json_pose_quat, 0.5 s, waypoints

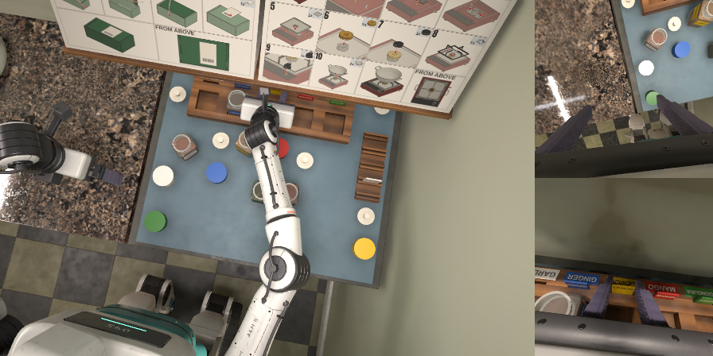R 807 -157 90, 72 5 -69, 7 -100 0, 43. L 440 175 279, 0 0 -100, 0 -100 0, 128. Base. Camera 401 -239 1158, 15 3 -99, 26 -96 1
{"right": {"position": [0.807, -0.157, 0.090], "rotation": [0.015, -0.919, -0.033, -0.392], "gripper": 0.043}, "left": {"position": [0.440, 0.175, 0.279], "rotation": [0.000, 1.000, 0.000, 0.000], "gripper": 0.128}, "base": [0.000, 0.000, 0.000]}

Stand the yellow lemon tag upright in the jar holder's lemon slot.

{"right": {"position": [0.806, -0.157, 0.080], "rotation": [0.017, -0.919, -0.033, -0.393], "gripper": 0.033}}
